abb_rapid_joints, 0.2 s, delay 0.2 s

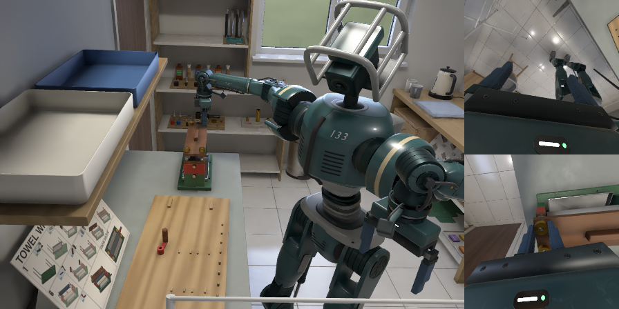R joints 104 122 -95 74 -99 94 155, 92 -737 195, 0 0 -100, 39 92 0, 26. L joints 19 104 6 121 115 -104 33, 298 388 370, 0 0 -100, 0 -100 0, 110. Torso joints 486. Base. Camera 864 690 887, -48 -74 -47, -85 53 4
T_ROB_R: MoveAbsJ [103.5,122.3,-95.2,74.2,-98.5,94.1,154.8], vmax, fine, tool0;
T_ROB_R: g_MoveTo 25.6;
T_ROB_L: MoveAbsJ [18.8,103.7,5.9,121.3,114.8,-103.8,32.8], vmax, fine, tool0;
T_ROB_L: g_MoveTo 110.0;
Set_torso [486.0];
Set_base [0.0,0.0,0.0];

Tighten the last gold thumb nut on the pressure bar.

T_ROB_R: MoveAbsJ [103.5,122.4,-95.1,74.3,-98.5,94.1,155.3], vmax, fine, tool0;
T_ROB_R: g_MoveTo 35.6;
Set_base [-0.1,0.0,0.0];
